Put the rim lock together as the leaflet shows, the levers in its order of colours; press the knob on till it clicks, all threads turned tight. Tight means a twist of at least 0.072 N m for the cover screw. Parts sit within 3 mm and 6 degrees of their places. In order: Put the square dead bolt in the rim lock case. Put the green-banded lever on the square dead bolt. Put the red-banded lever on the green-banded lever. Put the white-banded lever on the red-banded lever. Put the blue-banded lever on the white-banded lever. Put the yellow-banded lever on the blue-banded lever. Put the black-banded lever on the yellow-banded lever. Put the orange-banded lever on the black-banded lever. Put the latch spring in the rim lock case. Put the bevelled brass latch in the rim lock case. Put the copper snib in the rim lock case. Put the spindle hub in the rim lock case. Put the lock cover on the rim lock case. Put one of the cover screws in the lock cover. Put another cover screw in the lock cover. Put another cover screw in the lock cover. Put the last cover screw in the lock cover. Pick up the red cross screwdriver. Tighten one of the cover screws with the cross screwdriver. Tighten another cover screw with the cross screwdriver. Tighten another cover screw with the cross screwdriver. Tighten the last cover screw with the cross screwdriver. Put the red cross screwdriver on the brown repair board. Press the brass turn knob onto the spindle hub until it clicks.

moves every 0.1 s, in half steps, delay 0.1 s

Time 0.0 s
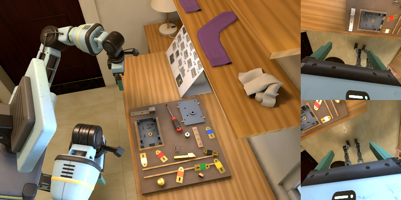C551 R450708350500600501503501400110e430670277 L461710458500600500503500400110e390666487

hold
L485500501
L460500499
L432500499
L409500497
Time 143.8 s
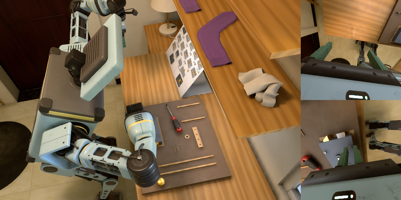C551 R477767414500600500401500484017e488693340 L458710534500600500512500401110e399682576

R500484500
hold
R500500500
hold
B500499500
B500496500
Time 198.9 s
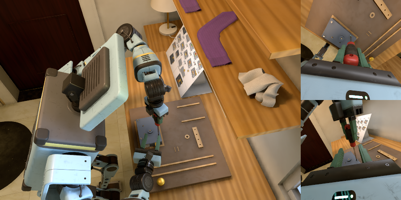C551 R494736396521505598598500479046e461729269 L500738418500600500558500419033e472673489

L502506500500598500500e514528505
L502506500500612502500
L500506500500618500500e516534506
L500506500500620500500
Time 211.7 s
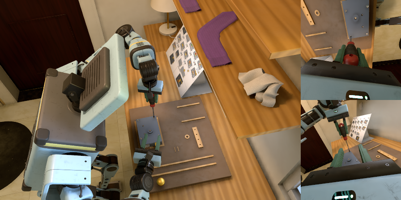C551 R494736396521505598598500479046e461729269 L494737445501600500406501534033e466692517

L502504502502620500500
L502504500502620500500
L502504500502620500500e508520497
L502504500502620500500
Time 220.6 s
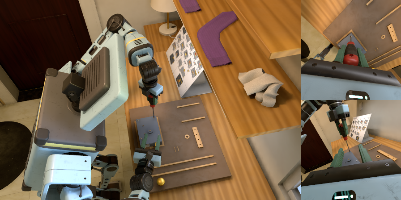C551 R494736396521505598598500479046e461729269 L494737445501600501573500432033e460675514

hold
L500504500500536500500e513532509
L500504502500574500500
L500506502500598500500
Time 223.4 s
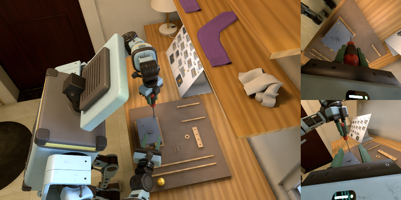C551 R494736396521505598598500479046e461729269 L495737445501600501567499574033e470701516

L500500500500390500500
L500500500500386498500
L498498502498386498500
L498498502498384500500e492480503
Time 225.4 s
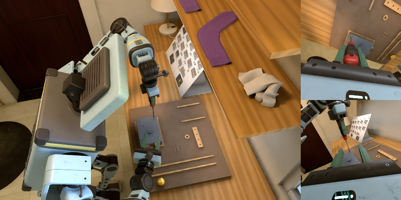C551 R494736396521505598598500479046e461729269 L494736445501600501541501409033e462681515

L500508500500456500500
L500510500
hold
hold
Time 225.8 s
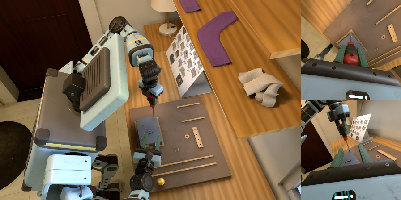C551 R494736396521505598598500479046e461729269 L494737445501600501574500432033e461679515

L500504500500536500500
L500506500500574500500e506514505
L500506502500598500500
L500506502500612500500
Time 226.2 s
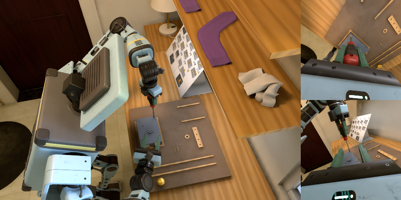C551 R494736396521505598598500479046e461729269 L494737445501600501553501415033e462680515

L500506502500620500500e510526505
L500506502500622502500
L500506502500620500500e508524503
L500506502502620500500
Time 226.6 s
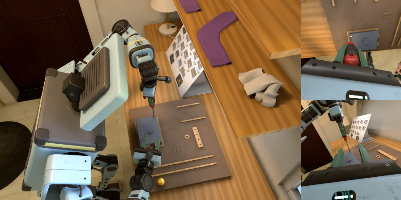C551 R494736396521505598598500479046e461729269 L494737445501600501470501404033e464686516

L502506502502620500500
L502506502502620502500e510522499
L502506502502622500500
L500506502502622500500
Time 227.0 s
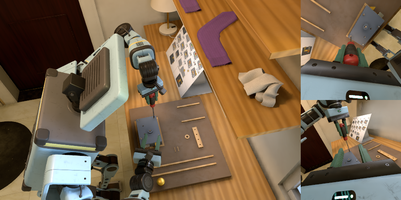C551 R494736396521505598598500479046e461729269 L494737445501600500407501463033e466690517

L502506502502620500500e508524501
L502506502502620500500
L502506502502622500500e506516499
L502506502502622500500
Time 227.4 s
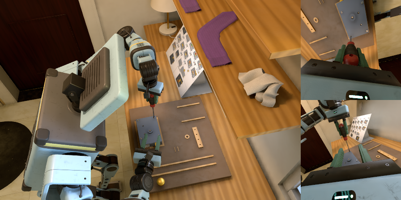C551 R494736396521505598598500479046e461729269 L494738445501600500413501550033e467695517

L502506500502620500500
L502504500502620500500e508522497
L502506500502620500500
L502506500500620500500e506518497
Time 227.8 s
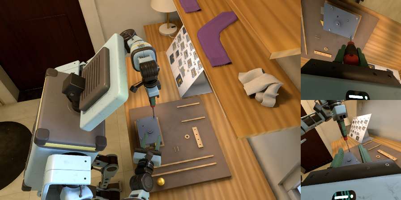C551 R494736396521505598598500479046e461729269 L494738445501600501485500599033e469699516

L502506500500620500500
L502504500500612500500e504514496
L500498500500570498500
L500492500500518498500e494478501
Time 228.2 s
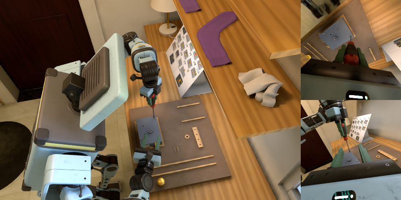C551 R494736396521505598598500479046e461729269 L495738445500600501566499575033e470702516

L502492502500458498500e490466503
L502496502500410500500e489472505
L500500502498390500500
L500498500500386500500e492478503
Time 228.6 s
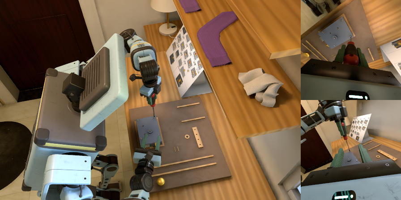C551 R494736396521505598598500479046e461729269 L495737445501600501546499589033e469698516

L498498500500386500500
L498498500500386500500
L500500502500386500500e492480501
L500500502500384500500
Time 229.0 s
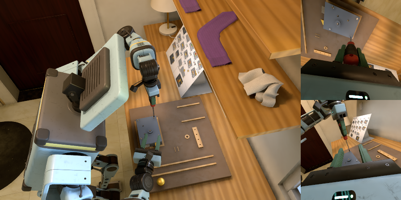C551 R494736396521505598598500479046e461729269 L494736445501600501462500592033e467694517

L498500500500384498500e490474501
L498500500500386498500
L500498500500390500500
L500500500498394500500
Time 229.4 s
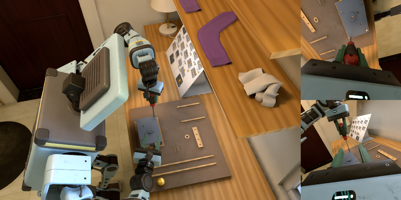C551 R494736396521505598598500479046e461729269 L494737446501600501405501530033e465689517

L500500498498392500500
L498500500500388500500
L498498498500386500500e492478495
L500500498500384500500
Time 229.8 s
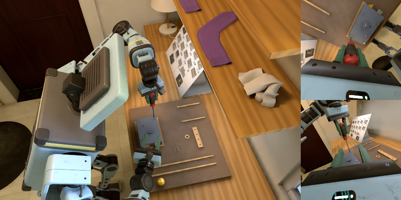C551 R494736396521505598598500479046e461729269 L494737446501600501413501450033e464686517

L500498498500384498500e490474495
L500498500498386498500
L500500500498386500500e488474495
L500500500498384500500
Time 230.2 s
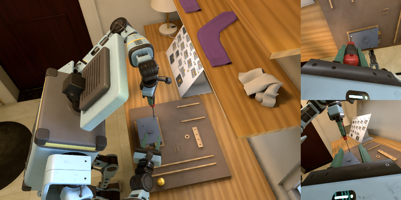C551 R494736396521505598598500479046e461729269 L494736445501600501483501402033e462681516

L502498498500384500500
L502500498500388500500e489472489
L502504500500424500500
L500510500500470500500e502506504
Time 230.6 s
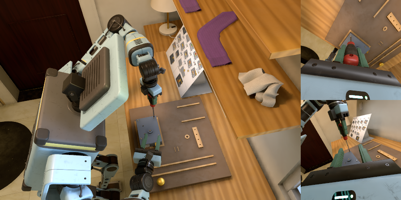C551 R494736396521505598598500479046e461729269 L495737445501600501564500423033e460675514

hold
L500504500
hold
hold
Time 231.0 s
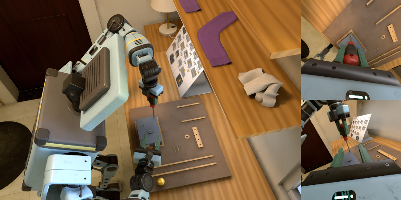C551 R494736396521505598598500479046e461729269 L494738445500600501574500432033e460676514

L500504500500536500500e513532509
L500506502500574500500
L500506502500600500500
L500506502500612500500
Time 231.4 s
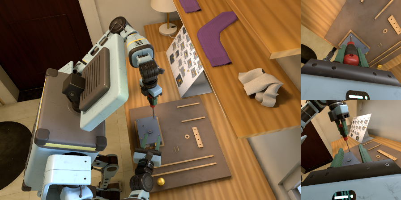C551 R494736396521505598598500479046e461729269 L494738445501600501553501416033e462680515

L500506502500618500500e508522505
L500506502500620500500
L500506502502620500500
L502506502502620500500e508520501
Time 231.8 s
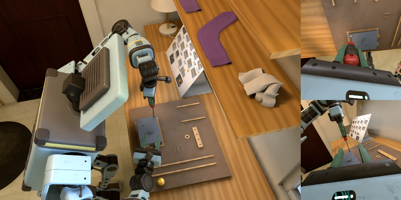C551 R494736396521505598598500479046e461729269 L494738445501600501471501404033e464686516

L502506502502614502500e504510502
L502506502502608500500
L500506502502610500500e506516501
L502506502502616500500
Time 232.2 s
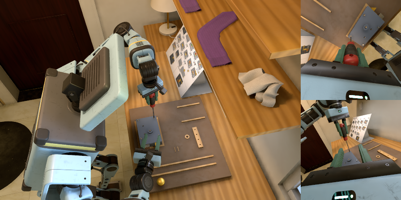C551 R494736396521505598598500479046e461729269 L494738445501600501409501459033e465689517

L502506502502618500500
L502506502502620500500e508522501
L502506502502620500500
L502506502502622500500e508520497
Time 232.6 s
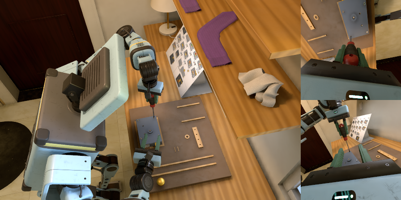C551 R494736396521505598598500479046e461729269 L494738445501600500410501544033e467694517

L502506500502620500500
L502506500502620500500e509518495
L502506500502620500500
L502506500500620500500e506518497
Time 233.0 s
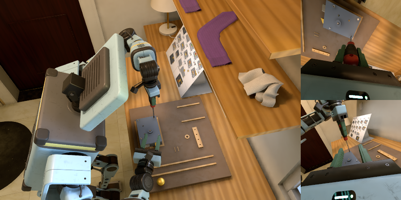C551 R494736396521505598598500479046e461729269 L494738445501600501478499598033e468698516

L502506500500620500500
L502504500500618500500
L500500500500584500500
L500494500500536498500e500498498
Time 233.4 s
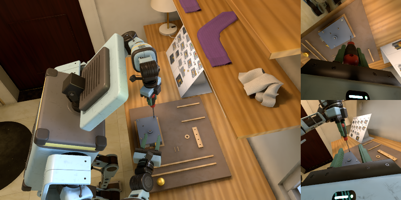C551 R494736396521505598598500479046e461729269 L495738445500600501562499578033e470702516

L500492500500476498500
L502494502500420498500e494482503
L502498502500392500500
L500498502500386500500e494480501
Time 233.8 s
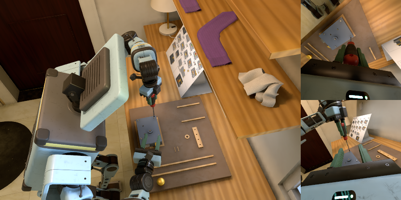C551 R494736396521505598598500479046e461729269 L495737445501600501551499586033e470700516

L498500500500386500500
L498500500498386498500e492478501
L500500502498384498500
L500498502500384500500
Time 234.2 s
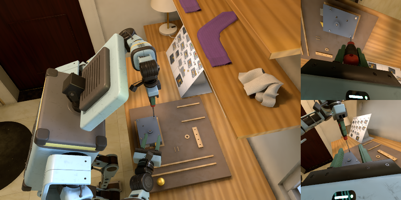C551 R494736396521505598598500479046e461729269 L495737445501600501468499595033e468696516

L498500500500386500500e494478497
L498500500500386500500
L498500500498384500500e490476501
L500500500498384500500
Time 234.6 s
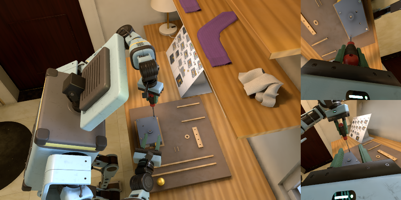C551 R494736396521505598598500479046e461729269 L494737446501600501407500536033e466692517

L500498500500388500500
L500498500500392500500
L500498498500394498500
L498500498500390500500
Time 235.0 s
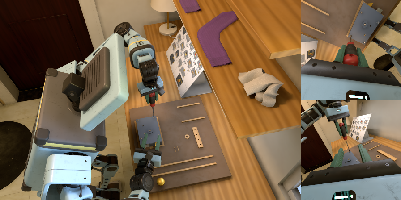C551 R494736396521505598598500479046e461729269 L494737446501600501411501454033e465688517

L498500498498386500500
L500500498498386498500e490476497
L500500500500386500500
L502498498500386500500e490474495
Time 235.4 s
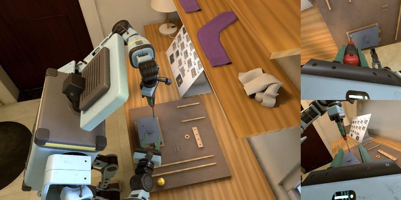C551 R494736396521505598598500479046e461729269 L494737445501600501476501403033e463684516

L502498498498384500500
L500500500498384498500e488476495
L500504502500412500500
L500508500500458500500
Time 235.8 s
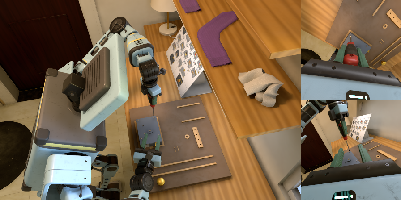C551 R494736396521505598598500479046e461729269 L494737445501600501559500419033e461679515

L502508500
L500506500500498500500
hold
hold
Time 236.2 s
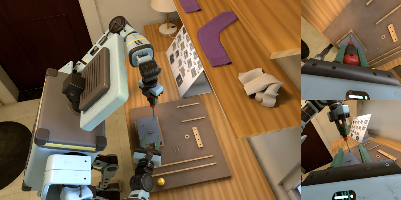C551 R494736396521505598598500479046e461729269 L494738445501600501574500432033e461679515

hold
L500504500500534500500
L500506500500568500500e506512503
L500506502500592500500
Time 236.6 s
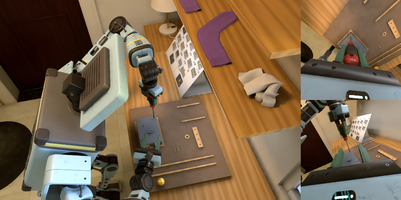C551 R494736396521505598598500479046e461729269 L494738445501600501561500421033e462679515

L500506502500606500500
L500506502500612500500e510526503
L500506502502612500500
L500506502502612500500e508522505
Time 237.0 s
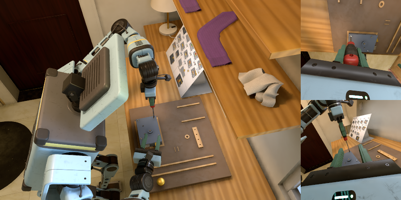C551 R494736396521505598598500479046e461729269 L494738445501600501488501401033e463683516

L502506502502614502500
L502506502502614502500
L500506502502614500500e508522503
L500506502500614500500
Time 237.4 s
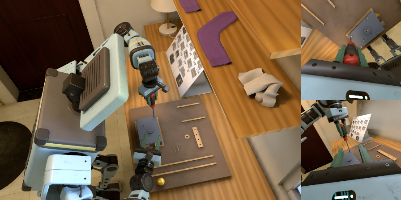C551 R494736396521505598598500479046e461729269 L494738445501600501418501443033e465689517

L500506502502614500500e508520499
L502506502502612500500
L502506502502612500500e506518501
L502506502502614500500
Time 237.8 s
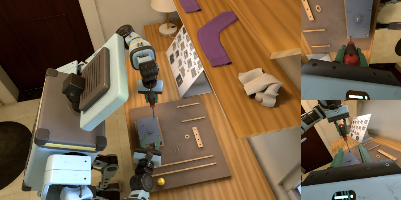C551 R494736396521505598598500479046e461729269 L494738445501600500403501523033e466693517

L502506502502614500500
L502506500502612500500e508520497
L502506500502612500500
L502506500502614500500e506516499
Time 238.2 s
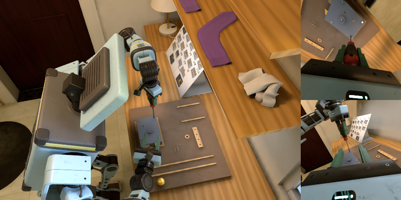C551 R494736396521505598598500479046e461729269 L494738445501600501452500588033e468697517

L502506500502614500500
L502506500502614500500
L502506500500606500500e504516498
L502506502500568500500
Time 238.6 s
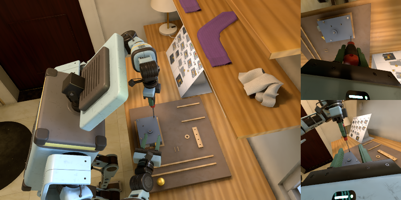C551 R494736396521505598598500479046e461729269 L494738445501600501532499595033e470700516

hold
L500506500500508498500
hold
hold
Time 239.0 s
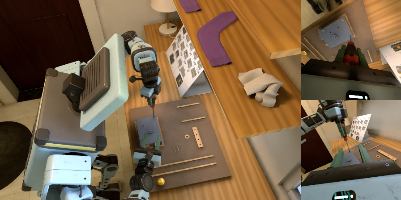C551 R494736396521505598598500479046e461729269 L494738445501600501549499587033e470701516

L502504500500494500500
L502502500500482500500
L502500500500484500500
L500496500
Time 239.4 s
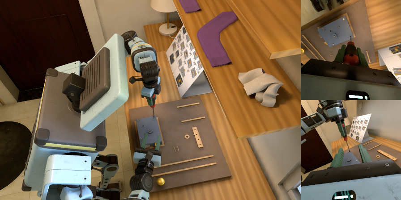C551 R494736396521505598598500479046e461729269 L495738445500600501542499591033e470701516

L500490500
L500486500500492498500e492474503
L500484500500452498500e488458501
L498482502500410500500e488462501
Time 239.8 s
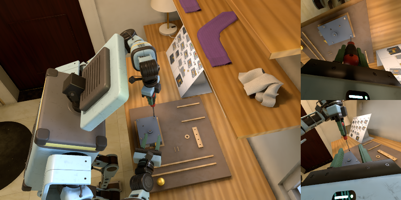C551 R494736396521505598598500479046e461729269 L495736445501600501534499594033e469698516

L492482501498390500500e488468501
L488484499498386500500e486468503
L480488498500388500500e486470503
L476494498500392500500e485474505
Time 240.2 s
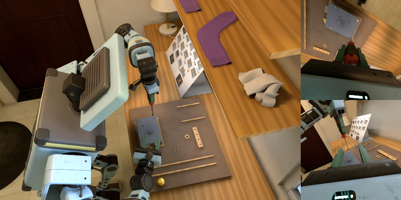C551 R494736396521505598598500479046e461729269 L493732445501600501454500589033e466690516

L474496495500398500500e485474505
L472498495500402500500
L470498495500400500500
L466500495500396500500
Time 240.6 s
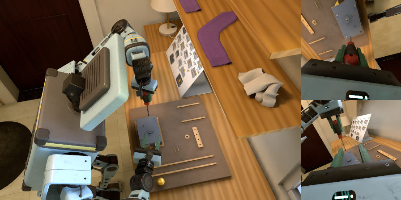C551 R494736396521505598598500479046e461729269 L487732444501600501405501532033e463685517

L464502494500394500500
L464502494498390500500
L466502495498390500500e478468500
L470504495500388500500e478464498
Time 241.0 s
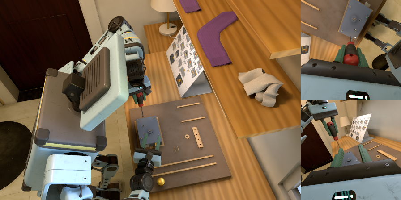C551 R494736396521505598598500479046e461729269 L479732443501600501412501453033e460680517

L472506495500386500500e479464494
L478506496500386500500e479466494
L484506496498398500500e486480495
L490504497498424500500e502504502
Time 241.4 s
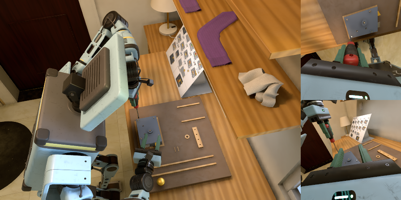C551 R494736396521505598598500479046e461729269 L474733442501600501477501403033e455672516

L496502500500452500500e510514503
L500500500500478500500
hold
hold
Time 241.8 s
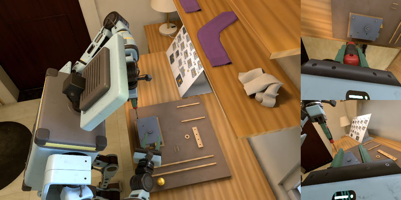C551 R494736396521505598598500479046e461729269 L473734442501600501507501400033e456673516

L500500500500500500500
L502502500
L502508500e510516503
L504512500e514524505
L502512502e512522503
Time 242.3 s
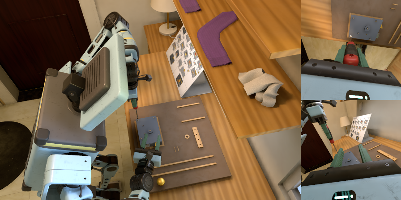C551 R494736396521505598598500479046e461729269 L473735441501600501507501400033e456674517

L500508500e510516503
L500508500
L500508500
L502506500500498500500
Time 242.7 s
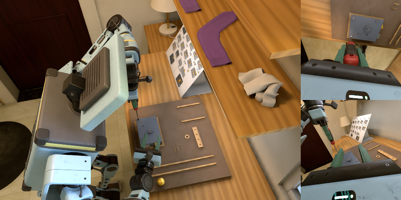C551 R494736396521505598598500479046e461729269 L473737442500600501507500400033e459678517

hold
hold
L500506500500532500500
L500506500500568500500
